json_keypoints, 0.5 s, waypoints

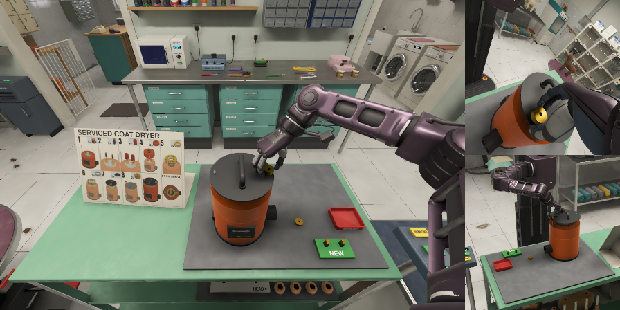R 484 -137 284, 0 0 -100, -27 96 0, 35, tips 13 16 104, 20 62 105, 6 63 105, -8 34 53, -18 33 47. Base. Camera 136 -9 653, 74 -6 -66, -8 -100 0
{"arm": {"points": [483.6, -136.3, 403.9, 490.9, -162.8, 283.9, 476.4, -110.2, 283.8], "thumb": [13.0, 15.6, 104.0], "index": [20.0, 62.4, 105.1], "middle": [5.6, 63.1, 105.0], "ring": [-8.0, 33.8, 53.1], "little": [-17.9, 33.1, 47.4]}, "base": [0.0, 0.0, 0.000]}

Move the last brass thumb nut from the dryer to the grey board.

{"arm": {"points": [482.6, -136.0, 404.1, 464.0, -157.4, 284.4, 501.2, -117.5, 283.9], "thumb": [13.0, 15.7, 104.0], "index": [20.0, 62.2, 105.1], "middle": [5.4, 64.0, 105.0], "ring": [-8.0, 33.8, 55.6], "little": [-18.0, 33.0, 49.0]}}
